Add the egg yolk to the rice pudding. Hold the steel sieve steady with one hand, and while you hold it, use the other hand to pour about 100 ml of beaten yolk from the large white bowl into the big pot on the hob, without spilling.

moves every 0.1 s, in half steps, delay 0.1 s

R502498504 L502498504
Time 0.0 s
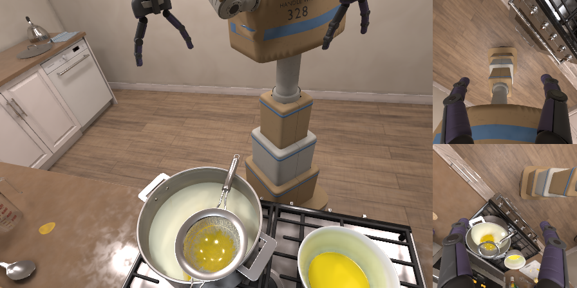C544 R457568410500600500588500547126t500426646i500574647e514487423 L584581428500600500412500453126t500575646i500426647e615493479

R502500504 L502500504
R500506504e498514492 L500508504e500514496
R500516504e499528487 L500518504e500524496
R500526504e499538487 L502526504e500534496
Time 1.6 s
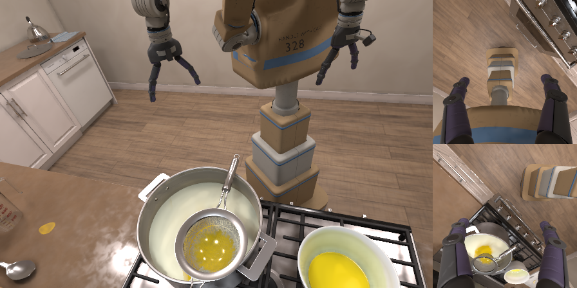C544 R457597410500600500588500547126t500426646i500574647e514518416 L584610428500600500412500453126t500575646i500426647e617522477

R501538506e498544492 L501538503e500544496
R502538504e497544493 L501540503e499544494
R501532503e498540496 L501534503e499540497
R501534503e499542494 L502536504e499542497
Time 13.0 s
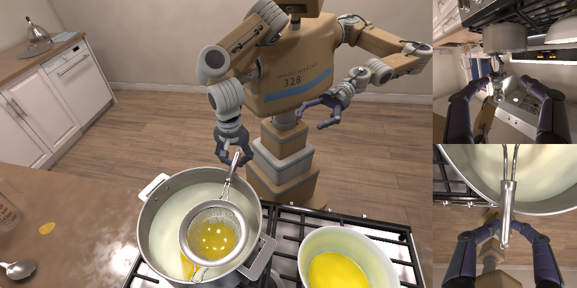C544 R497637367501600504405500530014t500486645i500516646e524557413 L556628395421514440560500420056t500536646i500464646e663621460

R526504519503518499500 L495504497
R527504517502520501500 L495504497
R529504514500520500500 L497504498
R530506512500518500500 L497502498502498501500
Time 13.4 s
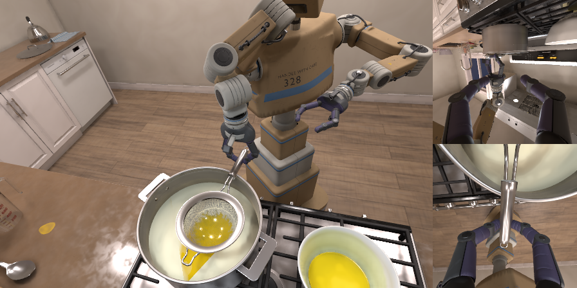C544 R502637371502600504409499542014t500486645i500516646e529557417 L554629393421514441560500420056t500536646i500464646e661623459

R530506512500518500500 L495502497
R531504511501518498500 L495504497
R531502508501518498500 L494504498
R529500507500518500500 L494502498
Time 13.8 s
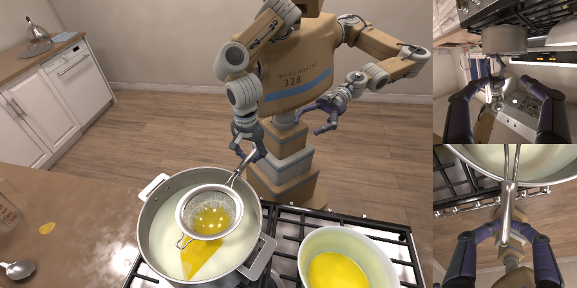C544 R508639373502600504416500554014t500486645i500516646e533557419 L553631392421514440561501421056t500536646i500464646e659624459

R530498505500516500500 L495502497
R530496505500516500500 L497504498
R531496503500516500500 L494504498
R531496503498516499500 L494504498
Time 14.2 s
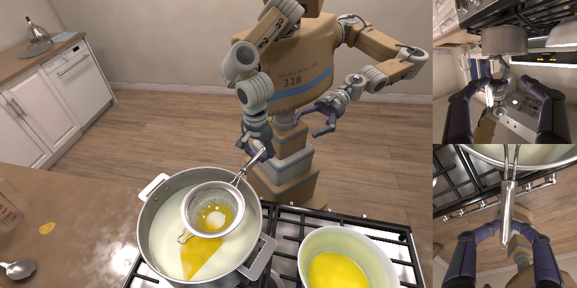C544 R514639373503600504424499565013t500486645i500516646e535557422 L552632391421514440561501420056t500536646i500464646e658624458

R531496501499516497500e497494505 L497504498
R532496499501514498500 L497502498
R530494498500514500500 L494502498
R524494499500514500500 L496502500
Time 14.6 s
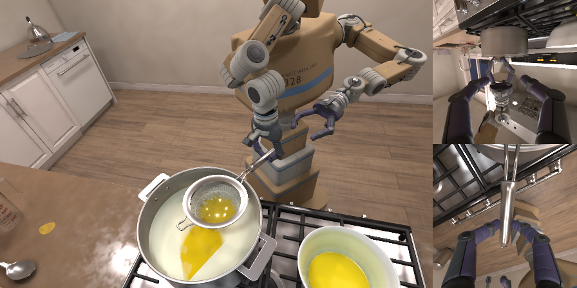C544 R521639372503600504432500573013t500486645i500516646e536556423 L551633390421514440561501421056t500536646i500464646e656625458

R522494500498512499500 L497502501
R516494501498508499500 L497500501
R512496500 L499498502
R506496502501502498500
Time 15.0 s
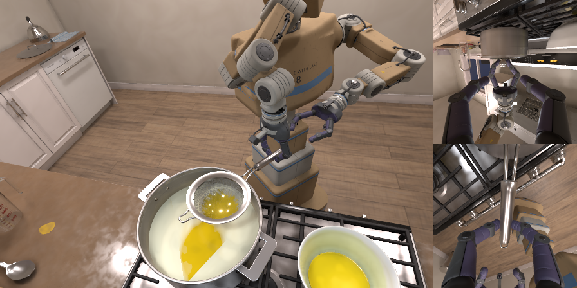C544 R525638371503600503439500579013t500486645i500516646e536556424 L550634389421514440561501421056t500536646i500464646e655626457

hold
hold
hold
L497498501
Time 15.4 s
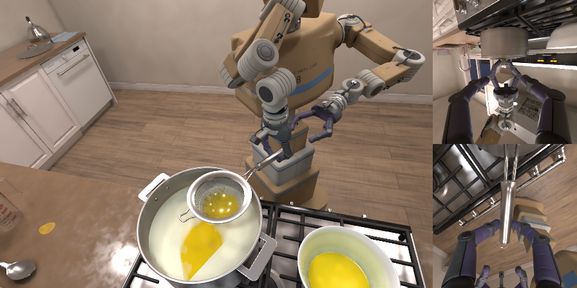C544 R526638371504600503440500580013t500486645i500516646e536556424 L550634389421514440561501421056t500536646i500464646e655626457

L491500496e490492494
L481504488e478496490
L475506484
L468508479
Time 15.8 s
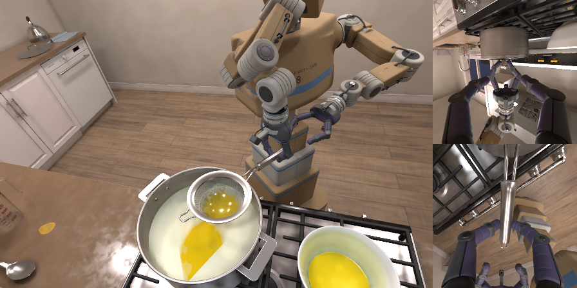C544 R526638371504600503440500580013t500486645i500516646e536556424 L547635387421514440561501420056t500536646i500464646e652625456

L465510477
L466508478
L471504482
L473502483
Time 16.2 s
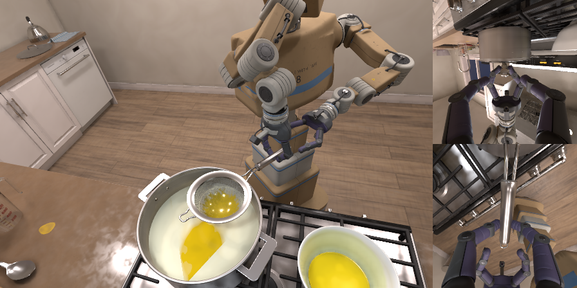C544 R526638371504600503440500580013t500486645i500516646e536556424 L540637382421514440560501420056t500536646i500464646e644626453

L476502485
L480502487
L484500492
L489498495
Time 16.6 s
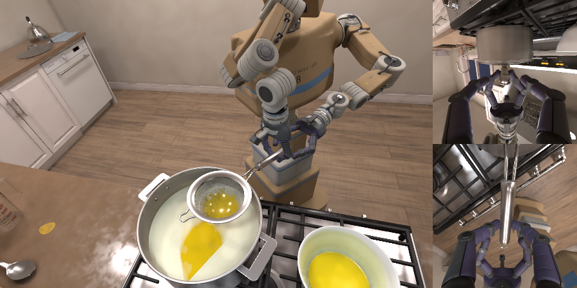C544 R526638371504600503440500580013t500486645i500516646e536556424 L534639378421514440560501420056t500536646i500464646e636627452

L494498498
hold
hold
hold
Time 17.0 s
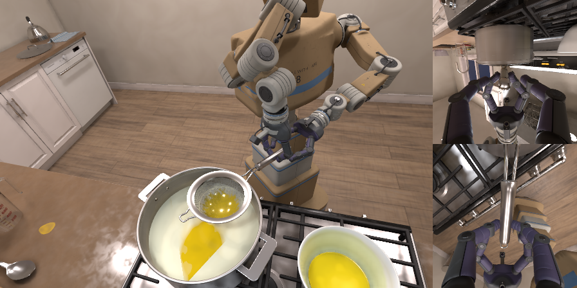C544 R526638371504600503440500580013t500486645i500516646e536556424 L533639376421514440561501421056t500536646i500464646e634627452

L501496503t500495500i500505500
hold
L500494504t500495500
Lt500495500i500505500
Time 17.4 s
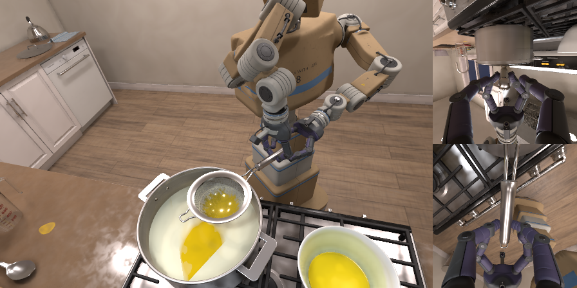C544 R526638371504600503440500580013t500486645i500516646e536556424 L533639376421514440561501421049t500533646i500467646e634627452

Lt500495500i500505500
Lt500495500i500505500
Lt500495500i500505500
Lt500495500i500505500
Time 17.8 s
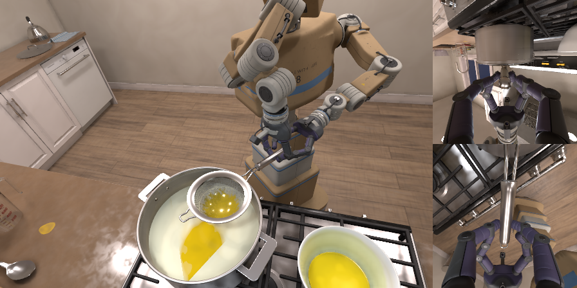C544 R526638371504600503440500580013t500486645i500516646e536556424 L532639376421514440561501421038t500527646i500472646e634627452

Lt500495500i500505500
Lt500495500i500504500
Lt500495500i500504500
Lt500496500i500504500
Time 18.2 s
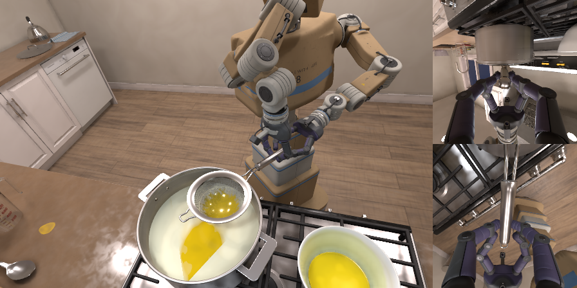C544 R526638371504600503440500580013t500486645i500516646e536556424 L532639376421514440561501421027t500521646i500478646e634627452

Lt500496500i500504500
Lt500495500i500504500
Rt500528484i500456470 Lt500501500i500504500
Lt500495498i500508497
Lt500482492i500525488
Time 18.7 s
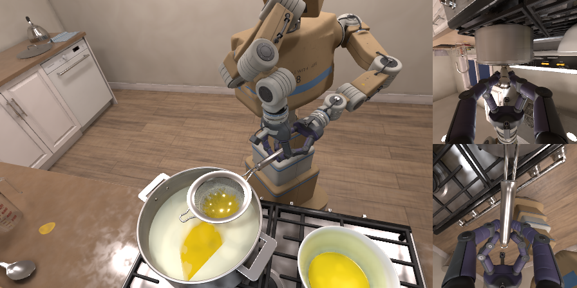C544 R526638371504600503440500580013t500486645i500516646e536556424 L533639376421514440561501421018t500517646i500482647e634627452

L501498503t500471484i500538476
Lt500469482i500542473
Lt500469482i500542473
hold
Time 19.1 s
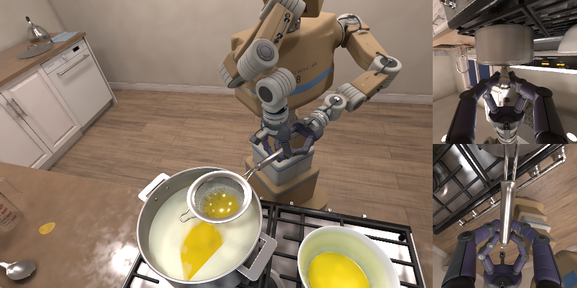C544 R526638371504600503440500580013t500486645i500516646e536556424 L532639376421514440561501421014t500515645i500484645e633627452

Lt500470483
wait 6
Rt500515493i500475488
Rt500499500i500499500
Rt500498500i500502500
Rt500496500i500504500
Rt500489500i500509500
Rt500485501i500514500
Ri500511500
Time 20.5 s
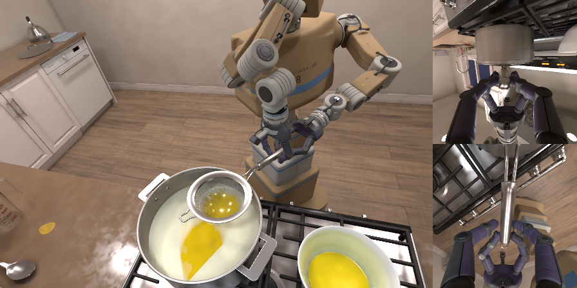C544 R526638371504600503440500580029t500477645i500523646e536556424 L532639376421514440561501420014t500515645i500484645e634627452

Ri500506500
Ri500501500
hold
hold
hold
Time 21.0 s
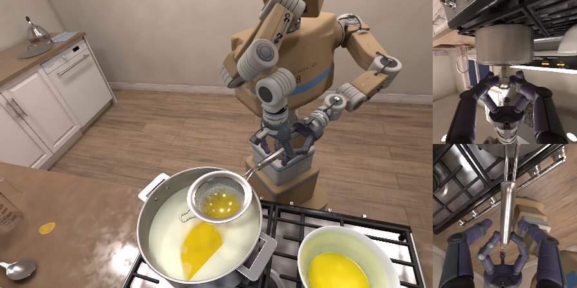C544 R526638371504600503440500580046t500468646i500531646e536556424 L532639376421514440561501421014t500515645i500484645e634627452

R500492504
R500482504
R501470503
R499458502
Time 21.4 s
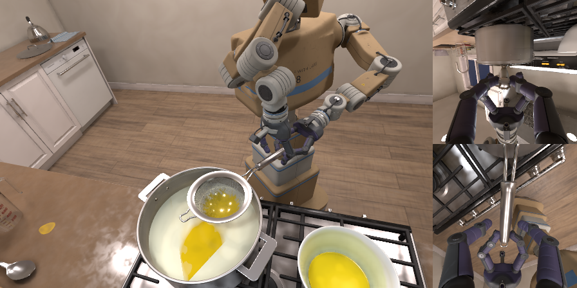C544 R526636371504600503440500580046t500468646i500531646e535555425 L532639376421514440561501421014t500515645i500484645e634627452

R499444502
R498432499497500501500
R501430491496502500500
R505438484493504496500
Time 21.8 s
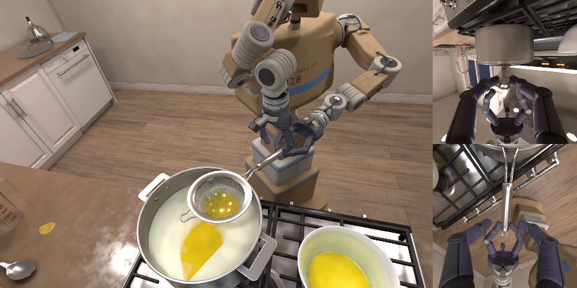C544 R526625371504600502440501580046t500468646i500531646e530551427 L532639376421514440561501421014t500515645i500484645e634627452

R508454472488506492500
R513468461482508491500
R519486448476510489500
R522500440470512488500
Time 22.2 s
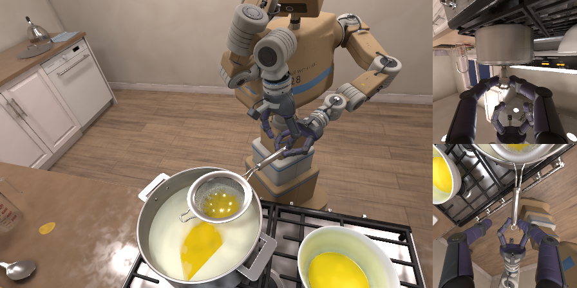C544 R527615364508599493443510582046t500468646i500531646e523548427 L532639376421514440561501421014t500515645i500484645e634627452

R523508439468514487500
R524508437466514486500
R523508434466514486500
R523510434468514487500
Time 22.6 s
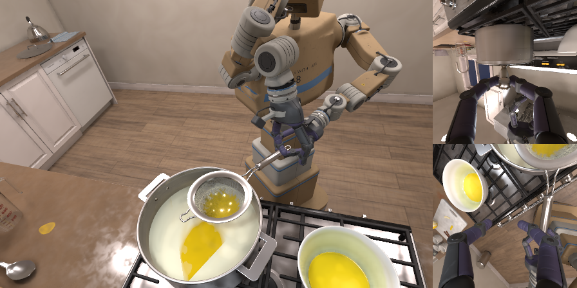C544 R533616349516594471454533582046t500468646i500531646e528551426 L532639376421514440561501421014t500515645i500484645e634627452

R524514437469514485500
R523516439469514485500
R520528446472512489500
R517542454478510493500
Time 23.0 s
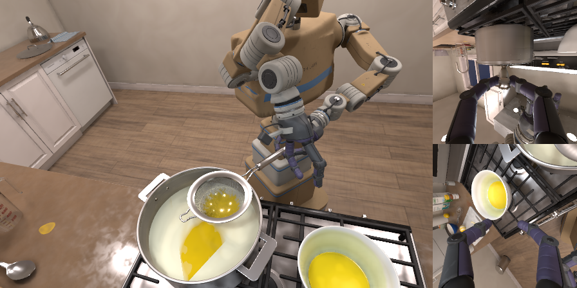C544 R538619334522584450467555577046t500468646i500531646e534555424 L532639376421514440561501421014t500515645i500484645e634627452

R514554464484506495500
R511564472489504495500
R506564483
R505556492
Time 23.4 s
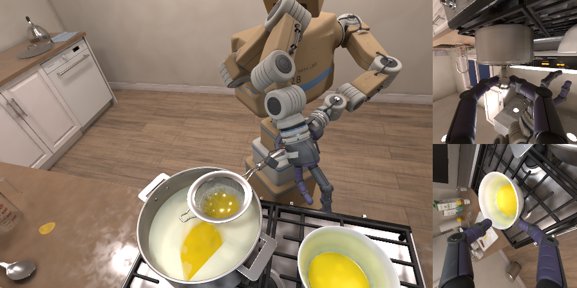C544 R541631324523576440473565571046t500468646i500531646e539562419 L532639376421514440561501421014t500515645i500484645e634627452

R504540498
R502526501
R501510503
hold
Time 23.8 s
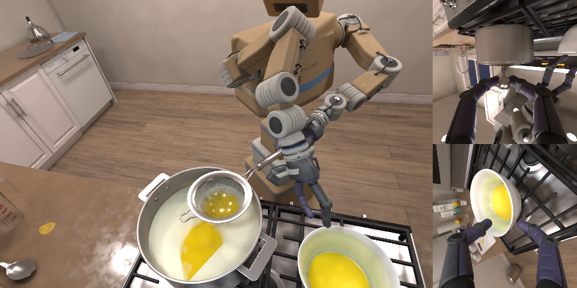C544 R542641322523576439474565571046t500468646i500531646e541566415 L532639376421514440561501421014t500515645i500484645e634627452

hold
hold
R501498503
R502500501
R501506498
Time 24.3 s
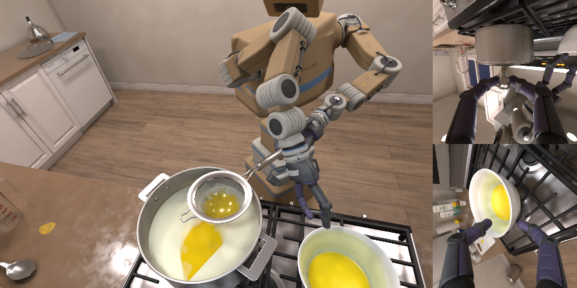C544 R542641322523576439474565571046t500468646i500531646e542567415 L532639376421514440561501421014t500515645i500484645e634627452

R503516495
R503526492
R502534489
R504540491
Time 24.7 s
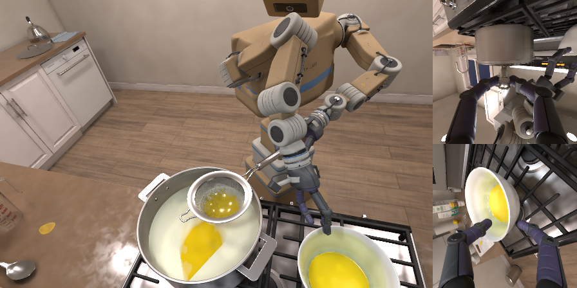C544 R542646320523576439474565571046t500468646i500531646e542569412 L532639376421514440561501421014t500515645i500484645e634627452

R504542493
R504540493
R503536495
R504532498
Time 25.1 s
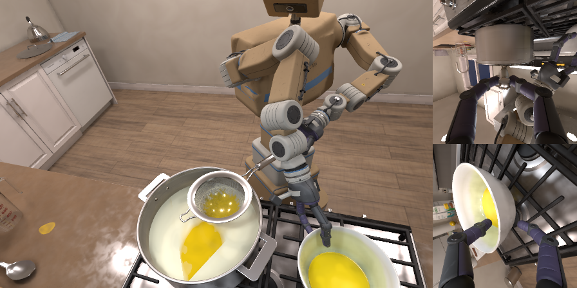C544 R543656318523576439473565571046t500468646i500531646e543575408 L532639376421514440561501421014t500515645i500484645e634627452

R503524499
R500514500498502499500
R501506503
hold
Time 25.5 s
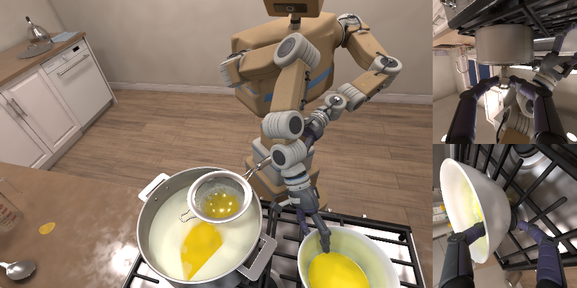C544 R543661317523575438474566571046t500468646i500531646e543579406 L532639376421514440561501421014t500515645i500484645e634627452

R501496503
hold
R501496503
hold
hold
R501494503
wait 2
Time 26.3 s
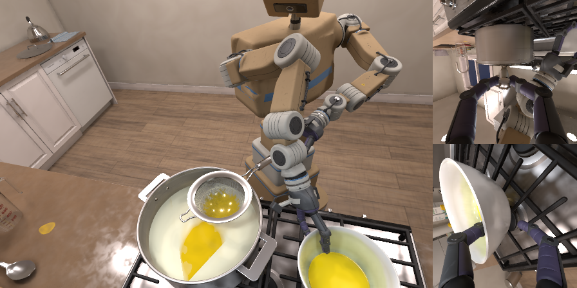C544 R543661317523575438474566571046t500468646i500531646e543579406 L532639376421514440561501421014t500515645i500484645e634627452

hold
Rt500505500i500496500
hold
Rt500505500i500496500
Rt500505500i500496500
Rt500505500i500496500
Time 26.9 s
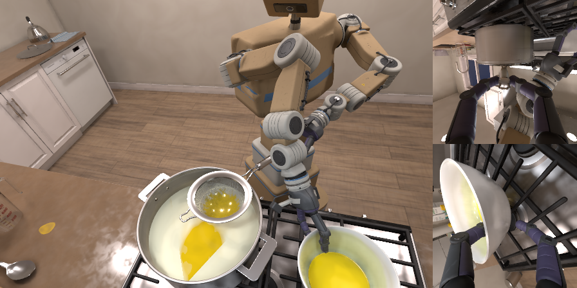C544 R543661317523575438474566571037t500474646i500527646e543579406 L532639376421514440561501421014t500515645i500484645e634627452

Rt500505500i500496500
Rt500505500i500496500
Rt500505500i500496500
Rt500505500i500496500
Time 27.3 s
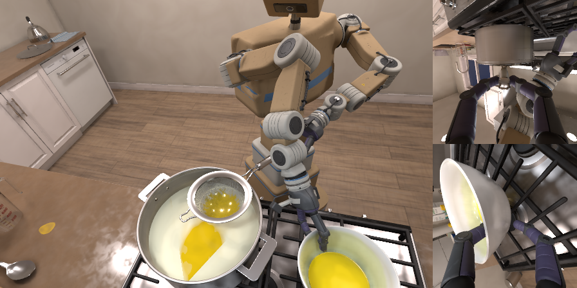C544 R543661317523575438474566571026t500480646i500523646e543579406 L532639376421514440561501421014t500515645i500484645e634627452

Rt500505500i500496500
Rt500505500i500496500
Rt500505500i500496500
Rt500505500i500501500
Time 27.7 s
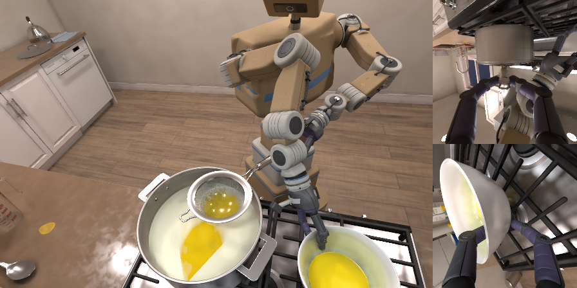C544 R543661317523575438474566571015t500486646i500518646e543579406 L532639376421514440561501421014t500515645i500484645e634627452

Rt500505500
Rt500505500
Rt500505500
Rt500503498i500495498
Rt500512493i500480492
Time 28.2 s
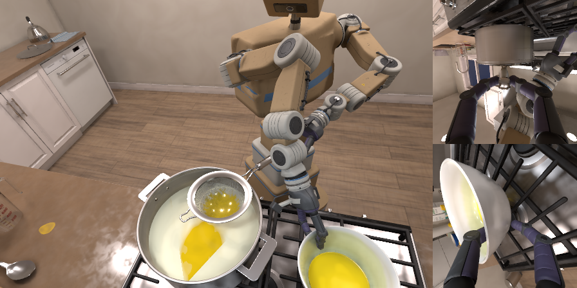C544 R543661317523575438474566571011t500492646i500519646e543579406 L532639376421514440561501421014t500515645i500484645e634627452

Rt500522486i500466482
Rt500528481i500462476
Ri500465477
Rt500528481i500464477
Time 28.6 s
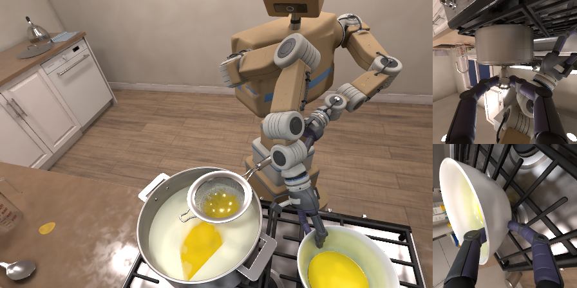C544 R543661317523576438474566571000t500495644i500511643e543579406 L532639376421514440561501421014t500515645i500484645e634627452

hold
hold
Rt500527482
hold
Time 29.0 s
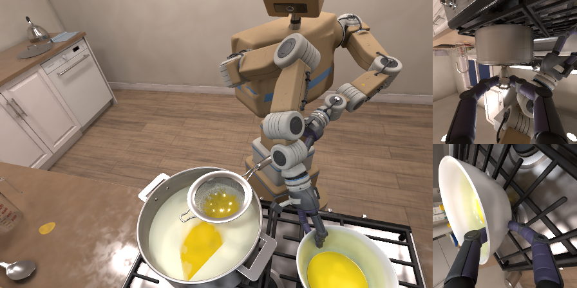C544 R543661317523576439474565571000t500495644i500511644e543579405 L532639376421514440561501421014t500515645i500484645e634627452

R498494503
hold
hold
hold
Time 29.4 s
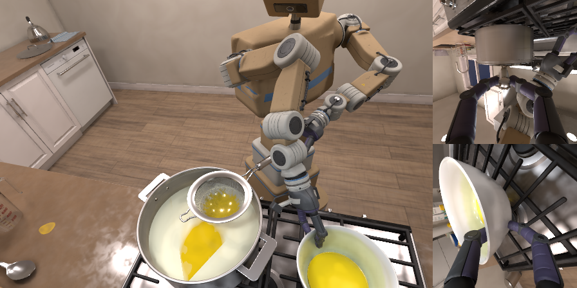C544 R543661317522576439474565571000t500495644i500511644e543579405 L532639376421514440561501421014t500515645i500484645e634627452

R501492503
R501488503
R501478503
R500464504
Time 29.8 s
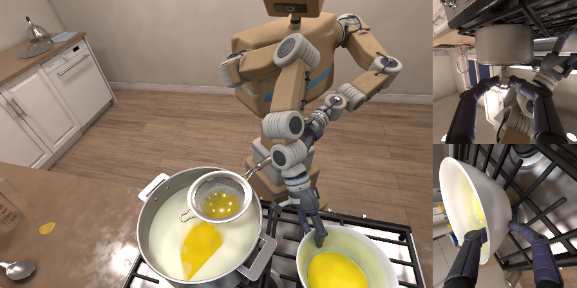C544 R543661317522576439474565571000t500495644i500512644e543579406 L532639376421514440561501421014t500515645i500484645e634627452

R500448504
R502434504e487470513
R502418504
R500410504
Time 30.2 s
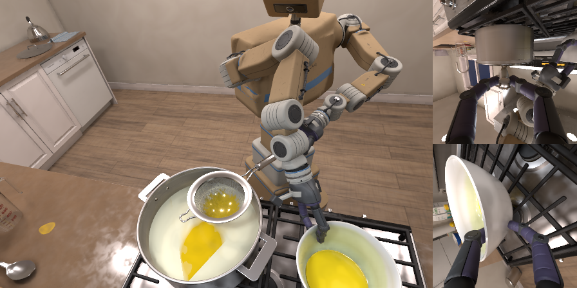C544 R543652317522576439474565572000t500495645i500512644e542574408 L532639376421514440561501420014t500515645i500484645e634627452

R501402503
R502404504
R502406504
R501408503
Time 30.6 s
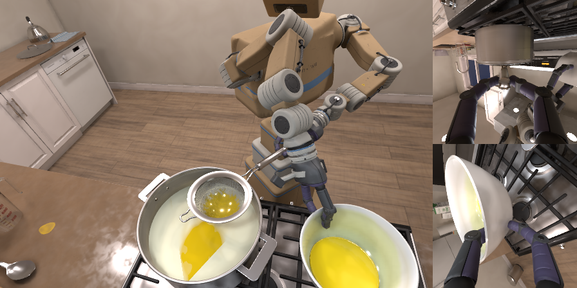C544 R543633317522577440474564572000t500495645i500512644e538566413 L532639376421514440561501421014t500515645i500484645e634627452

R501422503
R501438503
R501454503
R502468504
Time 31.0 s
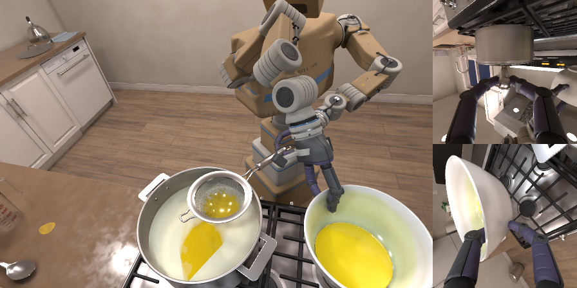C544 R543618317522577440474564572000t500495645i500512644e534561416 L532639376421514440561501421014t500515645i500484645e634627452

R502482504
hold
hold
R500492504494500498500
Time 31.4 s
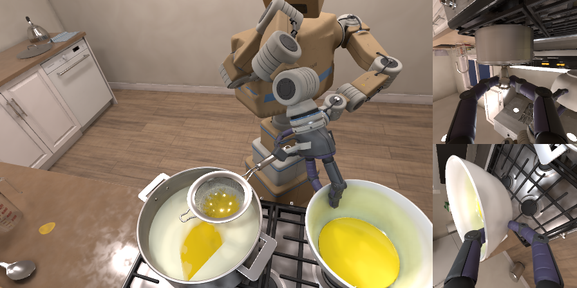C544 R543614317522576440474564572000t500495645i500512644e533560416 L532639376421514440561501421014t500515645i500484645e634627452

hold
R497490508
R491490511496498500500
R478488516496498502500
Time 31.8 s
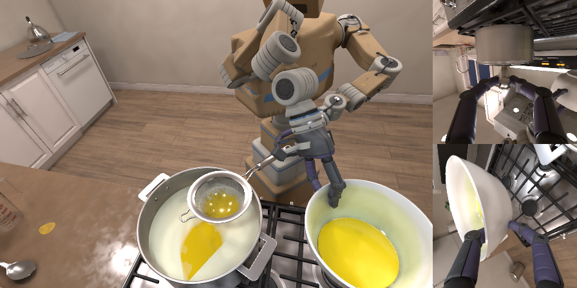C544 R543614317522576439474565571000t500495645i500512644e533559416 L532639376421514440561501421014t500515645i500484645e634627452

R462486526498498503500e483486504
R448482536500496504500e478480508
R437480543500496507500e477480509
R428478546502496508500
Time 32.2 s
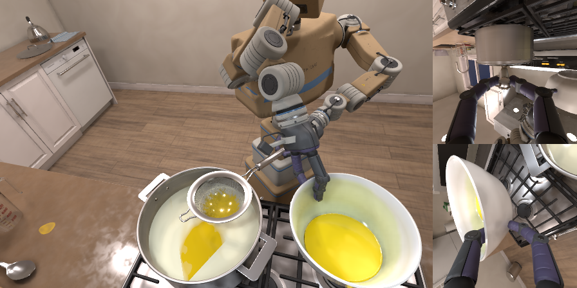C544 R535613321522577440471563572000t500495645i500512644e531556419 L532639376421514440561501420014t500515645i500484645e634627452

R421478549503494509500
R421476549503494509500
R420476551503494509500
R420476551503494509500
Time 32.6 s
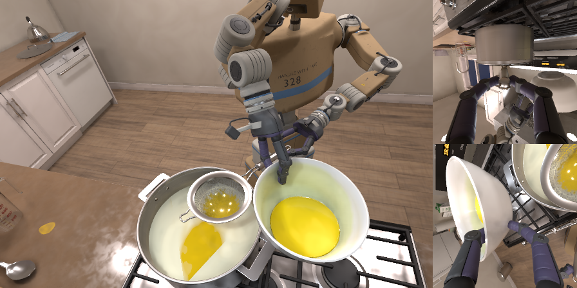C544 R518609331518581444463558573000t500495645i500512644e525551423 L532639376421514440561501421014t500515645i500484645e634627452

R421476549503494509500
R421476549503494509500
R423476550503494509500
R422474552503494509500
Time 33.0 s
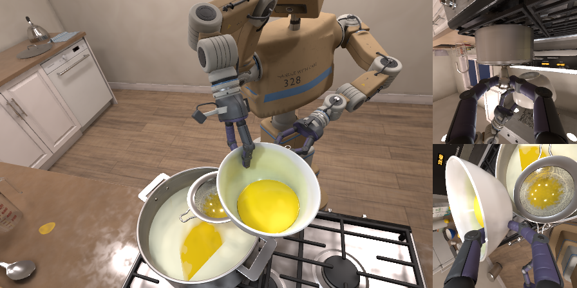C544 R500606341514585449456552574000t500495645i500512644e518548426 L532639376421514440561501421014t500515645i500484645e634627452

R420474551503494509500e456486510
R420476551503494509500e456488510
R420476551503494509500e456490510
R423474550503494509500e454494509
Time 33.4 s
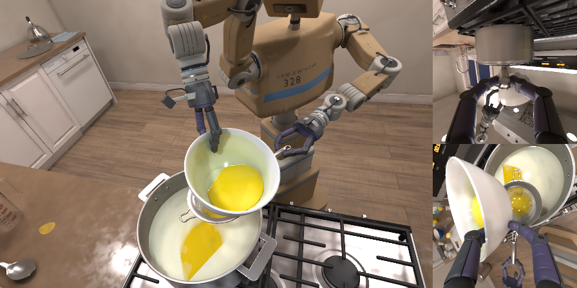C544 R483602352510588454449544574000t500495645i500512644e510545429 L532639376421514440561501421014t500515645i500484645e634627452

R423474550503494509500e453494510
R423476550503494509500e453496510
R423474550502496511500e451496509
R429474547504496512500e455500511
